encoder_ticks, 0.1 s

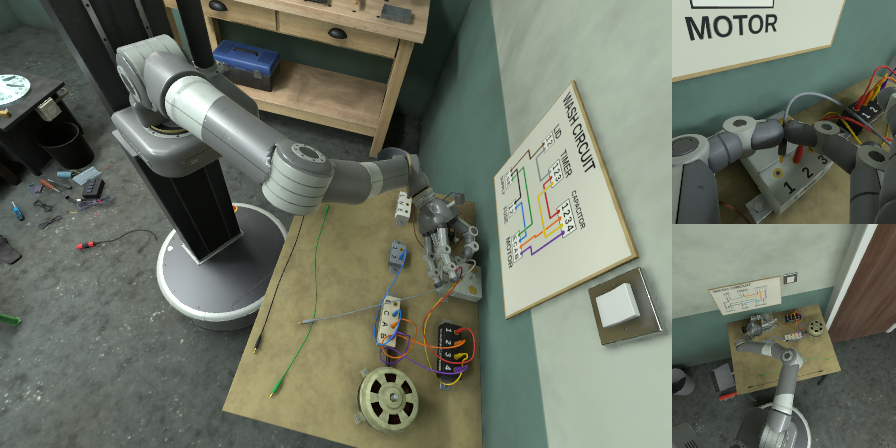R joints 1 88 61 91 55 -111 62, 755 329 96, 95 -17 -25, -15 -99 8, 0, tips 0 -13 157, 30 94 176, 0 10 161, -30 95 176. Torso joints 775. Base. Camera 706 -200 760, -31 45 -84, 71 70 11
2054,3048,2743,3082,2676,789,2750,0,0,-13,157,30,94,176,0,10,161,-30,95,176,775,0,0,2048

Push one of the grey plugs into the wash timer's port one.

2055,3051,2736,3083,2662,794,2756,0,0,-1,150,30,95,176,0,-8,149,-30,95,176,775,0,0,2048
